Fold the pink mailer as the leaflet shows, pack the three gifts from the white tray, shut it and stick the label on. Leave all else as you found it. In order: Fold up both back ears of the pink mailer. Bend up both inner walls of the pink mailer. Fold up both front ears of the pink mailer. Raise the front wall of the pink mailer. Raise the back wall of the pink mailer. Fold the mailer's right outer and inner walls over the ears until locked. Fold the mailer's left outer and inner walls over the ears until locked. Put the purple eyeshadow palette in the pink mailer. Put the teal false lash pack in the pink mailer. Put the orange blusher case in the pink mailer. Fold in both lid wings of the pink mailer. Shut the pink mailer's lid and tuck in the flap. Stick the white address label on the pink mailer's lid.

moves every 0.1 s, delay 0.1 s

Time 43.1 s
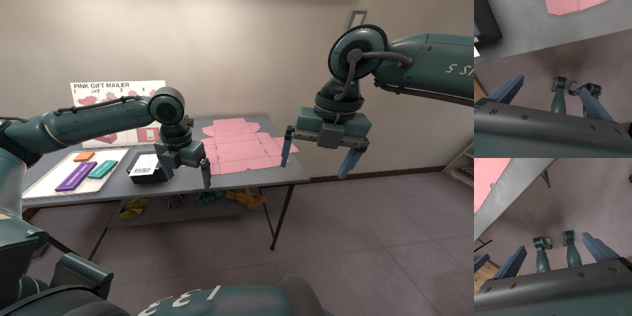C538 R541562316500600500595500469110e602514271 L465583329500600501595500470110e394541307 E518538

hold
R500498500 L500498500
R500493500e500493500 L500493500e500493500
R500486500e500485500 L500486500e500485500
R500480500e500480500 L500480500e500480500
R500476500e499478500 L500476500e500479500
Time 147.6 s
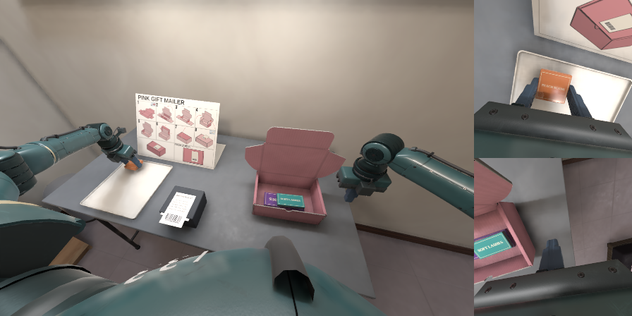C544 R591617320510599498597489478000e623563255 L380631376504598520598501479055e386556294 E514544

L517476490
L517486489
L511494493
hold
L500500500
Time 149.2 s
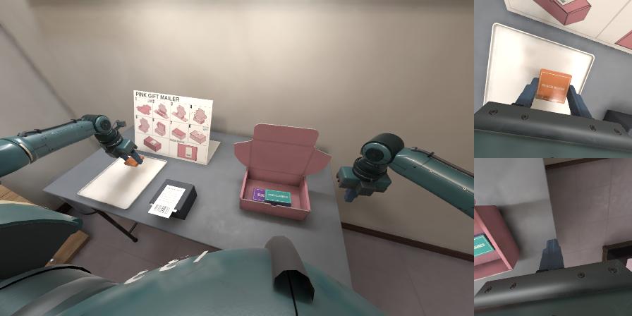C544 R591617320510599498597490478000e624563255 L386623372504598520598500479055e382552288 E514544

B497478507
B498484505
B499491503
hold
hold
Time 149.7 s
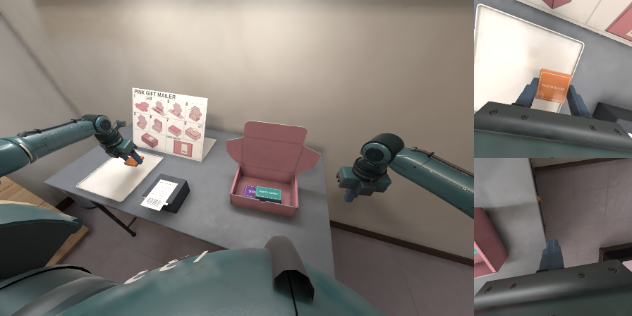C544 R591618320510599498597490478000e622563255 L386623372504598520598501479055e381552289 E514544

L514495496499506500500 B500500500
L532488490499512501500
L547483485499517502500
L556483482498520501500
L560485481497522500500
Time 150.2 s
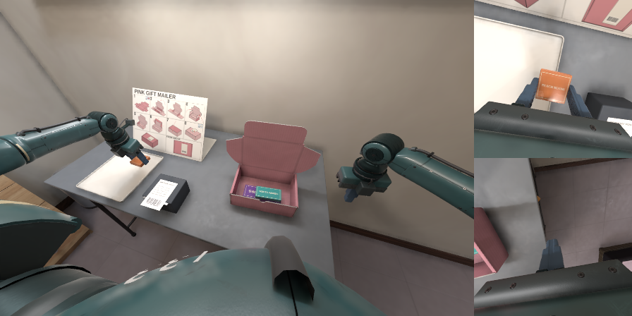C544 R591617320510599498597489478000e623563255 L402618368505598518592502460055e380550287 E514544

L562486481497523500500
L563488480498523500500
L564491480498523500500e511501516
L563493480498523500500
L564495479499523499500
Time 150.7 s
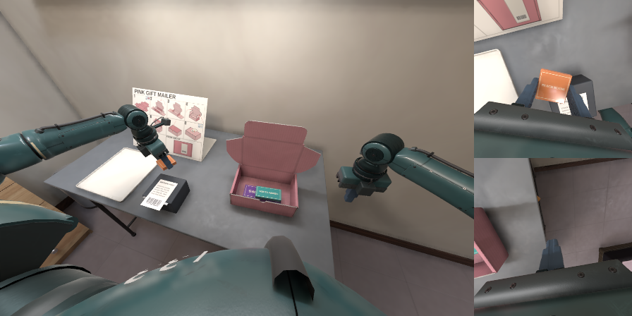C544 R591617320510599498597489478000e623563255 L436612357510599510566501425055e385551294 E514544

L564497479499523499500
L563497479499523499500
L564497480499523498500
L563498481499523498500e533507526
L564499483500523497500e540506527
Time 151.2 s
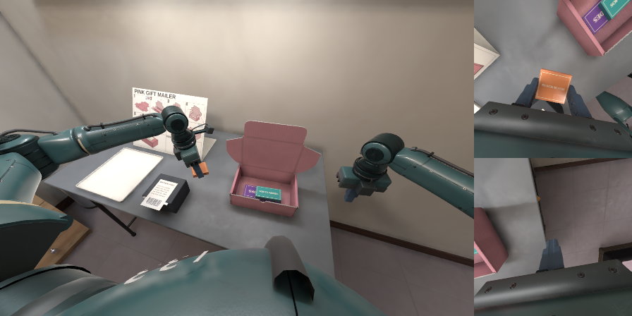C544 R591617320510599498597489478000e623563255 L471610346515599503527499404055e401556308 E514544

L565501487500522497500
L563505494500522497500
L559507501501521497500
L547511505501516497500
L532513506501511498500
